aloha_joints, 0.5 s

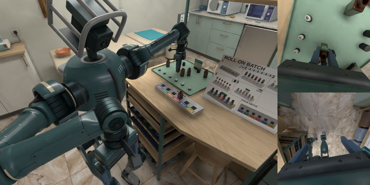R joints 113 53 -91 120 -70 98 -112, 366 -199 232, 0 0 -100, 0 -100 0, 110. L joints 132 56 98 73 50 60 62, 69 740 68, 0 -1 -100, 5 100 -1, 25. Torso joints 440. Base. Camera 580 -348 685, -53 60 -60, 77 64 -4
[2.303, 0.974, 1.712, 1.270, 0.865, 1.043, 1.085, 0.23, 1.966, 0.932, -1.593, 2.090, -1.217, 1.708, -1.962, 1.00, 0.440, 0.000, 0.000, 0.000]

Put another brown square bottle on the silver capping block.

[2.305, 0.619, 1.647, 1.754, 0.989, 1.018, 1.350, 0.02, 1.970, 0.932, -1.591, 2.089, -1.214, 1.711, -1.962, 1.00, 0.438, 0.000, 0.000, 0.000]
